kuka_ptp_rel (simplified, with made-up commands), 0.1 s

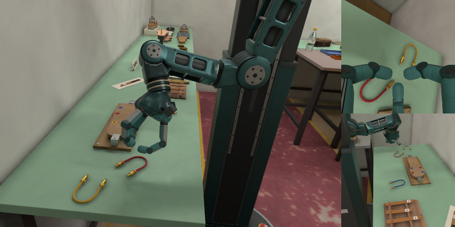R joints 83 7 96 38 -113 14, 259 -362 91, 52 -39 -76, -22 -92 33, 21, tips 0 -19 137, 16 9 136, -16 9 136. Torso joints 764. Base. Camera 756 -250 458, -89 -4 -46, -8 100 6

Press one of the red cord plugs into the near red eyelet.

PTP_REL {A1 -0.37, A2 0.01, A3 -0.06, A4 -0.11, A5 0.24, A6 0.25}
GRIP(21.7)
SET_base({forward -0.5, left 0.0, turn_left -0.04})
